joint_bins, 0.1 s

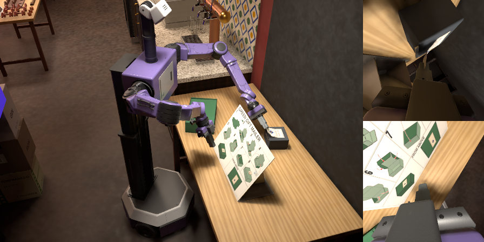R joints 114 36 49 132 -97 -81 142, 427 -143 144, 43 -13 -89, -29 -96 0, 0. L joints 88 39 55 81 81 -13 -29, 671 122 117, 64 -63 -43, 70 26 67, 0. Torso joints 810. Base. Camera 712 -1333 1279, -28 73 -62, 94 33 -3

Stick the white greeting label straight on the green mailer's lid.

128 128 128 127 128 128 128 0 135 129 125 132 125 131 133 0 128 128 128 128
